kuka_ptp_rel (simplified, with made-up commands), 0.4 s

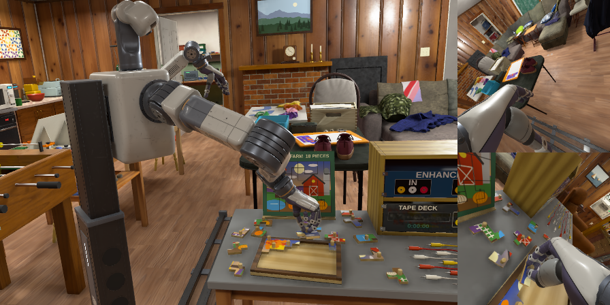R joints 36 76 -77 121 15 -68 105, 417 -390 69, 1 -2 -100, 81 -58 2, 3, tips 15 38 125, 24 55 126, 6 55 126, -10 42 60, -21 40 54. L joints 75 57 -44 110 66 -98 40, 551 296 446, 0 0 -100, -100 0 0, 96, tips 15 12 123, 21 -106 124, 4 -106 125, -13 -107 122, -28 -104 102. Torso joints 754. Base. Camera -388 -1172 611, 54 80 -25, 82 -57 -6

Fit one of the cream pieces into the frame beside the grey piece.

R: PTP_REL {A1 -0.45, A2 -2.02, A3 1.98, A4 -1.98, A5 3.21, A6 -7.57, A7 7.50}
R: GRIP(0.0)
